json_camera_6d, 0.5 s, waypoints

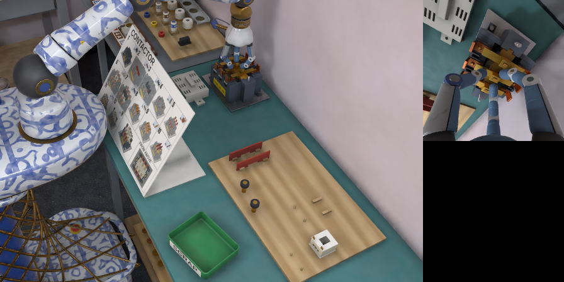R 82 -254 1679, -4 69 72, 87 -34 37, 27, tips 0 -22 147, 18 11 146, -18 11 146. Base. Camera 2006, 4 -68 -73
{"arm": {"position": [0.082, -0.254, 1.679], "rotation": [-0.495, -0.642, 0.585, 0.868, -0.335, 0.366], "gripper": 0.027, "thumb": [0.000, -0.022, 0.147], "index": [0.018, 0.011, 0.146], "middle": [-0.018, 0.011, 0.146]}, "base": [0.000, 0.000, 0.000]}

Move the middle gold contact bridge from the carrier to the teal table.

{"arm": {"position": [0.081, -0.253, 1.680], "rotation": [-0.494, -0.641, 0.588, 0.869, -0.333, 0.366], "gripper": 0.020, "thumb": [0.000, -0.017, 0.147], "index": [0.015, 0.009, 0.147], "middle": [-0.015, 0.009, 0.147]}, "base": [0.000, 0.000, 0.000]}
